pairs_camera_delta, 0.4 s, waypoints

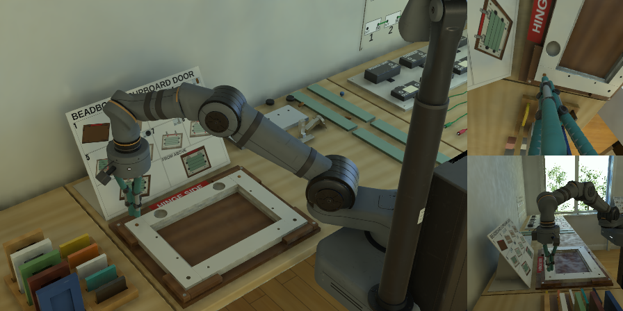R -247 139 1611, 0 82 58, 99 -8 11, 2. Base. Camera 1906, 0 -82 -58

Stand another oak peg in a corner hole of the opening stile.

position x=+0 y=+0 z=+0 grip=-2 | base forward=+0 left=-20 turn_left=+0.0
